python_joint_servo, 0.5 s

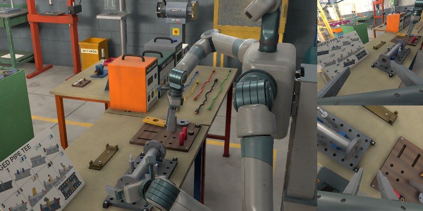R joints 88 53 -110 129 -114 70 58, 493 -244 150, 17 4 -99, 39 -92 3, 44. L joints -13 30 49 123 -84 88 -44, 428 424 261, 65 -65 -41, -71 -71 0, 128. Torso joints 846. Base. Camera -8 1430 986, 29 -88 -38, -95 -31 -1
right.servo_j([1.542, 0.923, -1.922, 2.255, -1.995, 1.229, 1.021])
right.gripper.move(0.044)
left.servo_j([-0.232, 0.524, 0.847, 2.152, -1.460, 1.538, -0.774])
left.gripper.move(0.128)
torso.move(0.846)
base.move(0.000, 0.000, 0.000)

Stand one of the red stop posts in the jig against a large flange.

right.servo_j([1.567, 1.073, -2.030, 2.167, -1.856, 1.187, 0.407])
left.servo_j([-0.231, 0.525, 0.846, 2.152, -1.461, 1.538, -0.774])
